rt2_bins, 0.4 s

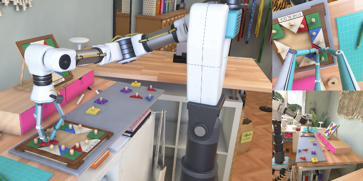R 520 124 50, 0 0 -100, 69 73 0, 6, tips 0 -11 198, 8 5 198, -8 4 198. Base. Camera -98 801 572, 37 -86 -36, -91 -41 4

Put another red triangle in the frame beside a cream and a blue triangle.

0 128 130 120 128 128 128 237 128 128 128 128 128 128 128 128 128 128 128 128
